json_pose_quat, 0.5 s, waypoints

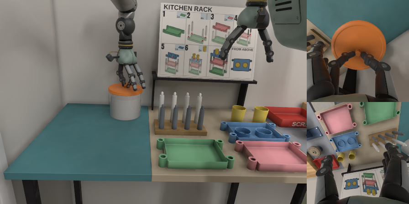R 404 75 313, 0 0 -100, 0 100 0, 126, tips 0 -75 145, 23 74 147, 0 74 147, -23 74 147. L 528 506 147, -2 -3 -100, 61 79 -3, 11, tips 0 15 145, 23 -86 141, 0 -13 147, -23 -86 141. Base. Camera -333 287 400, 93 10 -35, 13 -99 5
{"right": {"position": [0.404, 0.075, 0.313], "rotation": [0.001, 0.000, -1.000, 0.001], "gripper": 0.126, "thumb": [0.000, -0.075, 0.145], "index": [0.023, 0.074, 0.147], "middle": [0.000, 0.074, 0.147], "ring": [-0.023, 0.074, 0.147]}, "left": {"position": [0.528, 0.506, 0.147], "rotation": [0.005, -0.321, -0.947, 0.016], "gripper": 0.011, "thumb": [0.000, 0.015, 0.145], "index": [0.023, -0.086, 0.141], "middle": [0.000, -0.013, 0.147], "ring": [-0.023, -0.086, 0.141]}, "base": [0.000, 0.000, 0.000]}

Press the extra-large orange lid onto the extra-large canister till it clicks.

{"right": {"position": [0.403, 0.075, 0.313], "rotation": [0.001, 0.000, -1.000, 0.002]}, "left": {"position": [0.528, 0.506, 0.137], "rotation": [0.008, -0.320, -0.947, 0.019], "gripper": 0.001, "thumb": [0.000, 0.009, 0.142], "index": [0.023, -0.083, 0.142], "middle": [0.000, -0.003, 0.143], "ring": [-0.023, -0.083, 0.143]}}
